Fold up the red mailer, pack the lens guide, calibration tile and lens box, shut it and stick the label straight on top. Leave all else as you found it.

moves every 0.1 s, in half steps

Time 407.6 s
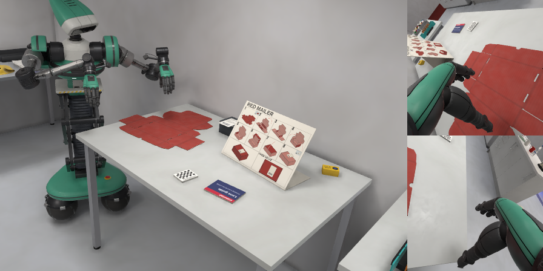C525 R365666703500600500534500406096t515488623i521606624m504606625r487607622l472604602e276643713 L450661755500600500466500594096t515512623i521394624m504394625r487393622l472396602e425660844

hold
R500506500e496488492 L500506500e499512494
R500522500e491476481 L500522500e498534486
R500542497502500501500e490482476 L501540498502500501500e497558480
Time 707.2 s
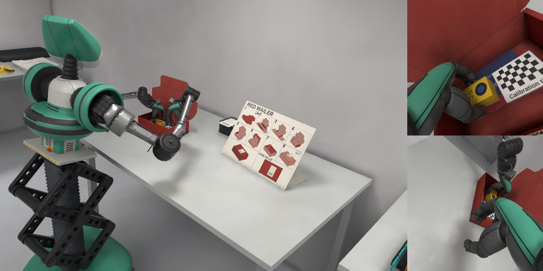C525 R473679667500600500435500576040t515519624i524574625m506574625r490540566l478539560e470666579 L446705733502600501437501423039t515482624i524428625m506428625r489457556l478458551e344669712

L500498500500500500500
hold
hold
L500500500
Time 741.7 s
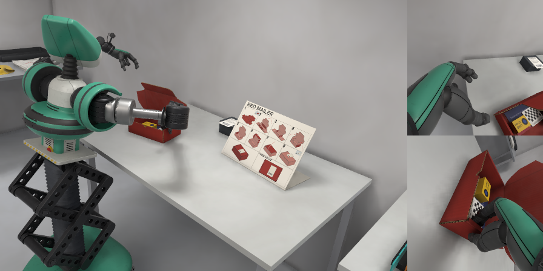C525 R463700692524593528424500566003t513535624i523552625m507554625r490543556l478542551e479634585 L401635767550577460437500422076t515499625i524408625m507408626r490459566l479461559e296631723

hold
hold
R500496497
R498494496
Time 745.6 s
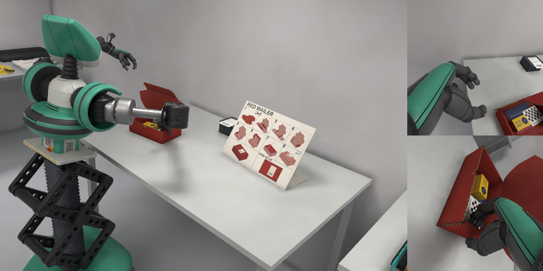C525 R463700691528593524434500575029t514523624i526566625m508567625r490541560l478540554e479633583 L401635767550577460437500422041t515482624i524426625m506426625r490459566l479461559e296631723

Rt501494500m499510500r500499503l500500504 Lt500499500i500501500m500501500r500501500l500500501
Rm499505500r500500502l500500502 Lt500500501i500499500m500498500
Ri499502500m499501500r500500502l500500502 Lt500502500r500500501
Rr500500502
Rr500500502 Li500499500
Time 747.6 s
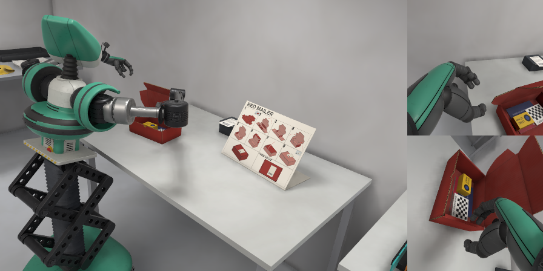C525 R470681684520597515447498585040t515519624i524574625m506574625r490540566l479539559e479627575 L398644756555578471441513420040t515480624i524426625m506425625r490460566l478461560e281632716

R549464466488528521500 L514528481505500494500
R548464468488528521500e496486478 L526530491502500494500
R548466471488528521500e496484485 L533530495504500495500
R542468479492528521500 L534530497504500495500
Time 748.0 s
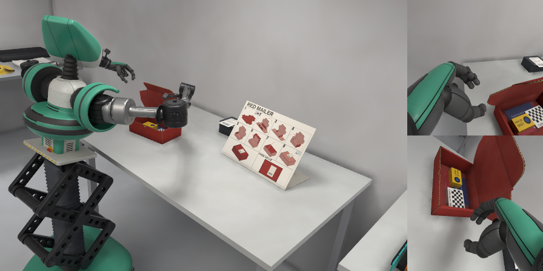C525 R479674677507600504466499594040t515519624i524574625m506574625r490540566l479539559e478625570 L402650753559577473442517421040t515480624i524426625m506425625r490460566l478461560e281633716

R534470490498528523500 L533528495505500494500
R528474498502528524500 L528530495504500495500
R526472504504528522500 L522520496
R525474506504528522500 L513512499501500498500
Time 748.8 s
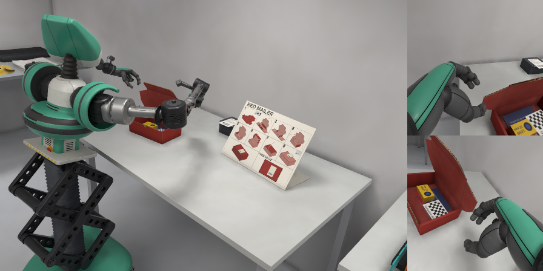C525 R490663677475596512508490599040t515519624i524574625m506574625r490540566l479539559e477625568 L409656752561575475442521421040t515480624i524426625m506425625r490460566l478461560e285635718

R525476503505530523500
R520478510505528523500
R513480519509528521500
R503486530513528519500
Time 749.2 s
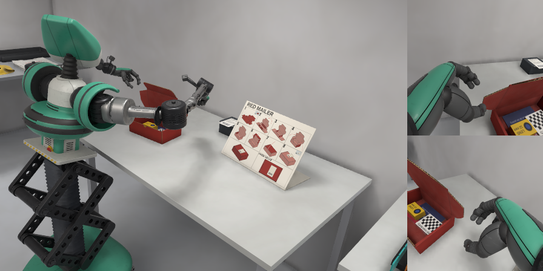C525 R494658680463590523530488595040t515519624i524574625m506574625r490540566l479539559e477625567 L409656752561575475442521421040t515480624i524426625m506425625r490460566l478461560e285635718

R495492538517528517500
R491494543520528517500
R490494545521528515500e500496500
R491494540518524513500
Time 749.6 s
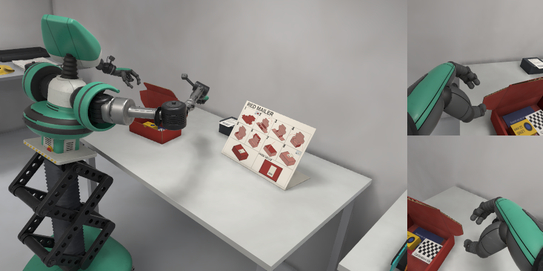C525 R492656689459581543551481584040t515519624i524574625m506574625r490540566l479539559e477625567 L409656752561575475442521421040t515480624i524426625m506425625r490460566l478461560e285636718

R492496531515518511500
R494498518510512507500
R497500508
hold
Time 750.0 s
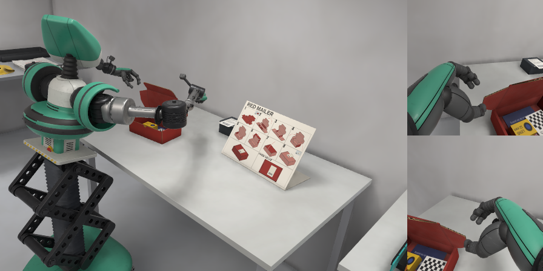C525 R491655694459575552559478578040t515519624i524574625m506574625r490540566l479539559e477625568 L409656752561575475442521421040t515480624i524426625m506425625r490460566l478461560e285636718

hold
hold
R495510504 L510510497
R489520509499500502500 L520520492498502499500
R484530516 L530530489
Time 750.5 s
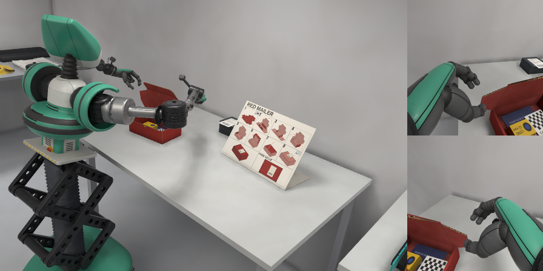C525 R490657695459575552559479578040t515519624i524574625m506574625r490540566l479539559e477625569 L411658752561575475442521422040t515480624i524426625m506425625r490460566l478461560e286637719

R482534519 L531534488
R480536520500502500500 L531536488
R480532520 L527532490
R486524517 L519524491
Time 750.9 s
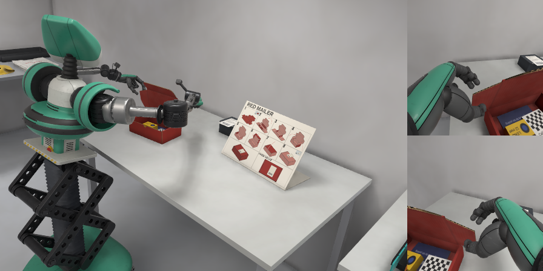C525 R486665700459575552560479577040t515519624i524574625m506574625r490540566l479539559e478626573 L418665749561575474441521422040t515480624i524426625m506425625r490460566l478461560e291640721

R492516511 L513516492
R496508505 L508508496
hold
hold
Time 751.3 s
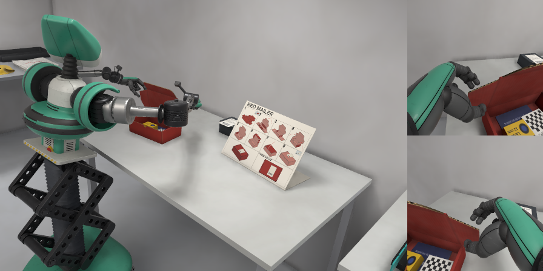C525 R485667701459575552560479577040t515519624i524574625m506574625r490540566l479539559e478627574 L419667748561575474441521422040t515480624i524426625m506425625r490460566l478461560e293641721

hold
Rt500505500i500496500m500495500 Lt500496500i500504500m500505500
hold
Ri500496500m500495500 Lt500496500i500504500
Rt500503500i500496500m500495500 Lt500497500i500504500m500505500
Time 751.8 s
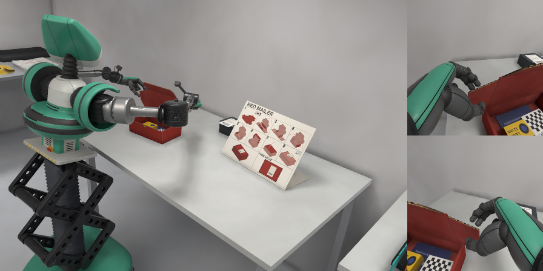C525 R485667701459575552560479577031t515524624i524570625m506569625r490540566l479539559e478627574 L419667748561575474441521422031t515476624i524430625m506430625r490460566l478461560e292641721

Rt500503500i500496500m500495500 Lt500497500i500504500
Rt500503500i500496500m500495500 Lt500497500i500504500m500505500
Rt500504500i500496500m500495500 Lt500497500i500504500m500505500
Ri500496500m500495500 Lt499497500i500504500m500505500
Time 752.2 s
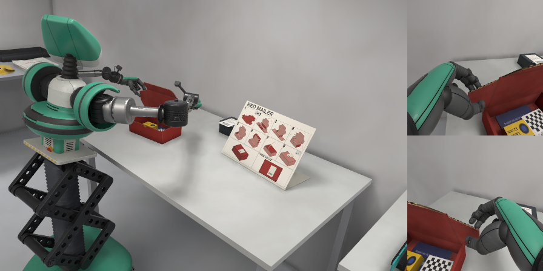C525 R485667701459575552560479577021t516528624i524565625m506562625r490540566l479539559e478627574 L419667748561575474441521422022t516473624i524435625m506437625r490460566l478461560e292641721

Rt500504500i500496500m500495500 Lt499497500i500504500m500505500
Rt499504500i500496500m500495500 Lt500496500i500504500m500505500
Rt499504500i500496500m500495500 Lt500496500i500504500m500505500
Rt500504500i500496500m500495500 Lt500496500i500504500m500505500
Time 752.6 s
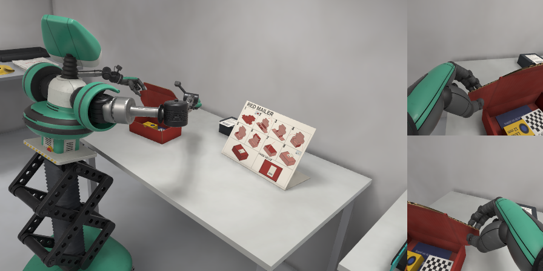C525 R485667701459575552560479577011t515532624i524560625m506556625r490540566l479539559e478627574 L419667748561575474441521422012t515468624i524440625m506443625r490460566l478461560e292641721

Rt500504500i500495500m500495500 Lt500496500i500504500m500505500
Rt500504500i500495500m500495500 Lt500496500i500504500m500499500
Rt500504500i500495500 Lt500496500i500505500m500498500
Rt500505500i500495500 Lt500496500i500505500
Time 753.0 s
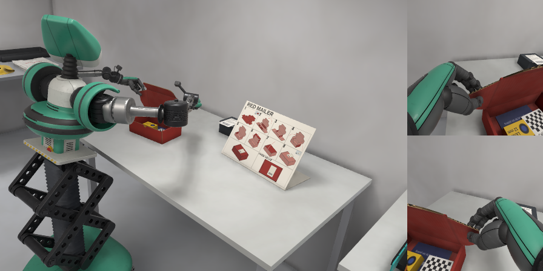C525 R485667701459575552560479577002t515536625i524554625m506552626r490540566l479539559e478627574 L419667748561575474441521422005t515464624i524445626m507443625r490460566l478461560e292641721

Rt501506498i499498499m500496498 Lt500496500i500501500
Rt502519492i498492496m499490494r500500498l500501498 Lt500496500i500499500
Rt504531484i497487493m498484490r500500497l501500497 Lt499500500i499502500m500501500
Rt505534482i497485493m497482489r500500497l501501497 Lt501488496i498510497m499507497r500500498l501499498
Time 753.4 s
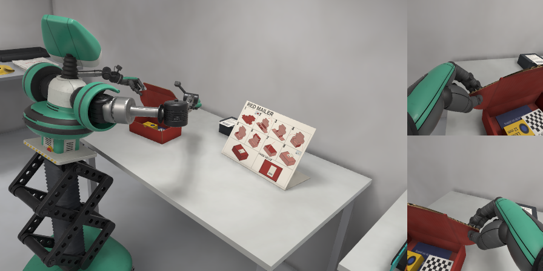C525 R485667701459575552560479577000t515539624i525551624m507551625r490540564l479539557e478627574 L419667748561575474441521422002t515461624i524445626m506443625r490460566l478461560e292641721

Rm497481488r500500497l501501497 Lt503475488i496517493m499513493r500500497l501500497
Rr500500497 Lt505466481i495519491m499516491r500500497l501500497
Rt504534482i492488494r500500497l500500498 Lm499514492r500500497l501500497
Rm497482489r500500497l500500498 Lt505467482i494519491m500515492r500500497
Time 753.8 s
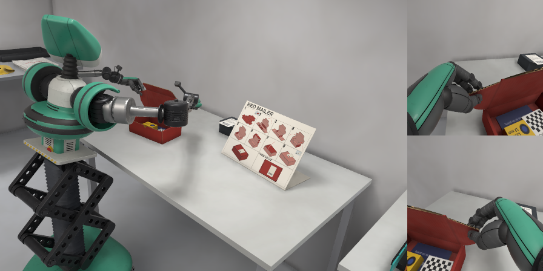C525 R485667701459575552560479577000t515539624i522551624m507551625r490540560l479540554e478627574 L419667748561575474442521422000t516459624i527448625m503447624r490460562l479461556e293641721

Lt504466481i492518491r500500497l500500498
Ri499485492r500501497l500501498 Lr500500497l500500498
hold
Li494519490r500499497l500499498
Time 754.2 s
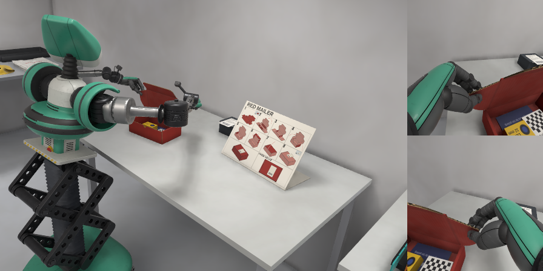C525 R485667701459575552560479577000t516539624i525550624m507550625r490541557l479541552e478627574 L420667748561575474442521422000t515459623i525447626m503447624r490460559l479461554e293641721

R498498499500504500500i495488494r499501499l500501499 L498500499499498502500
R497498498499510502500e500484497 L497502498497490500500
R495502496500518503500 L495502496496482499500t504467482r499499499l500499499e496498499
R495504494501526506500i500486493m498481488r500502499e499502492 L496504495494474498500
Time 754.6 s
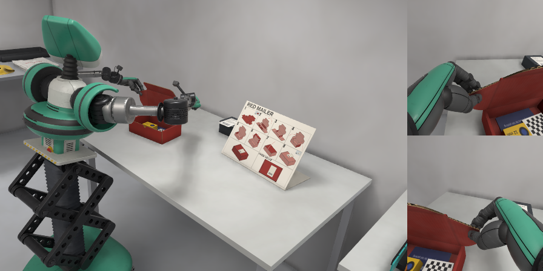C525 R485667701463574556567480571000t515539624i519551624m506551625r490542557l478542551e478624574 L419667748564574478449520416000t515459623i523447625m503447624r490459557l478459552e292641721

R495504494501532508500e499520487 L496504495495468496500
R496504495501534508500 L496506492495464496500r500499499l500499499
R494504498503536507500i497488494 L497506493492464497500
R494504498503536507500 L498506496492464497500
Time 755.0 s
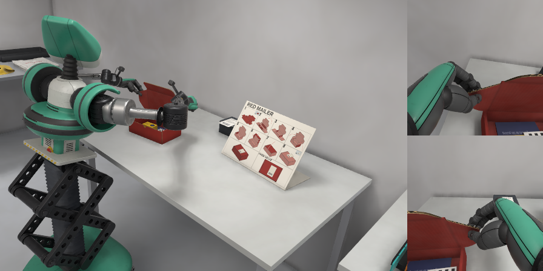C525 R484667700473572564581482555000t515539624i524550624m506551626r490543556l478542551e478629572 L419667747569572491469518407000t514459623i523448625m503446624r490458556l478458551e292644721

R494504498501536508500 L499506494492464497500i496519491m502517490r500499499
R491504499499536509500i496490495m498479486 L499506492491464499500
R488504499499538509500 L501506488490464500500
R486504499499536509500 L502506487490464500500
